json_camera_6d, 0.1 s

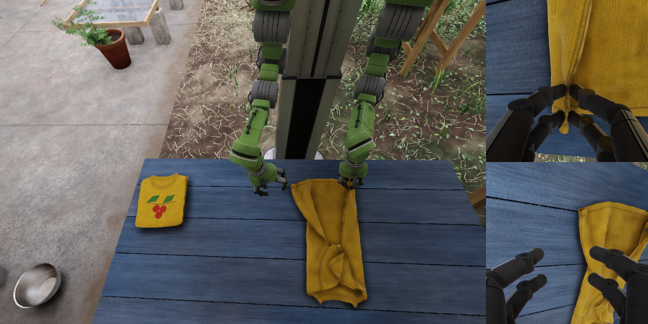R 112 90 894, 42 46 78, 90 -33 -29, 53, tips 18 -34 147, 18 34 147, -18 34 147, -18 -34 146. L 431 84 984, 22 56 80, -96 -2 29, 0, tips 19 8 148, 18 -7 149, -18 -8 148, -18 7 148. Base. Camera 1750, -6 -55 -83
{"right": {"position": [0.112, 0.090, 0.894], "rotation": [-0.123, -0.825, 0.551, 0.897, -0.330, -0.294], "gripper": 0.053, "thumb": [0.018, -0.034, 0.147], "index": [0.018, 0.034, 0.147], "middle": [-0.018, 0.034, 0.147], "ring": [-0.018, -0.034, 0.146]}, "left": {"position": [0.431, 0.084, 0.984], "rotation": [-0.181, 0.827, -0.532, -0.958, -0.024, 0.287], "gripper": 0.000, "thumb": [0.019, 0.008, 0.148], "index": [0.018, -0.007, 0.149], "middle": [-0.018, -0.008, 0.148], "ring": [-0.018, 0.007, 0.148]}, "base": [0.000, 0.000, 0.000]}

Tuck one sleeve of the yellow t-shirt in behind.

{"right": {"position": [0.112, 0.090, 0.894], "rotation": [-0.123, -0.825, 0.551, 0.897, -0.330, -0.294], "gripper": 0.053, "thumb": [0.018, -0.034, 0.146], "index": [0.018, 0.035, 0.147], "middle": [-0.018, 0.034, 0.147], "ring": [-0.018, -0.034, 0.146]}, "left": {"position": [0.422, 0.085, 0.992], "rotation": [-0.163, 0.827, -0.538, -0.945, 0.025, 0.326], "gripper": 0.000, "thumb": [0.019, -0.022, 0.129], "index": [0.018, 0.036, 0.118], "middle": [-0.018, 0.034, 0.118], "ring": [-0.018, -0.035, 0.119]}, "base": [0.000, 0.000, 0.000]}
